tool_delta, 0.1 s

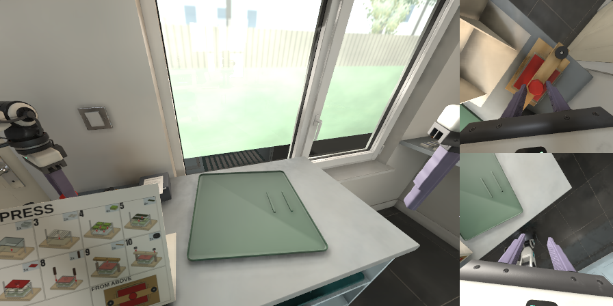R 364 223 189, -1 100 0, 86 1 -50, 60. L -515 371 372, 0 100 0, -89 0 46, 52. Base. Camera 528, 0 51 86, 100 0 0

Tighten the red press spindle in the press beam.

R500500500 L500500500500500501478 B500500500
